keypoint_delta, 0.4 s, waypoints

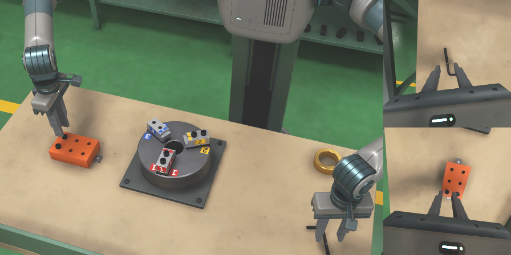R -391 1053 944, 1 100 0, -24 0 -97, 28. L 341 1092 607, 0 100 0, -100 0 -2, 44. Base. Camera 1137, -1 75 67, 100 1 0

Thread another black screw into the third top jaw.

R499532501497501500499500499 L500500500500500500500500500 B500500500
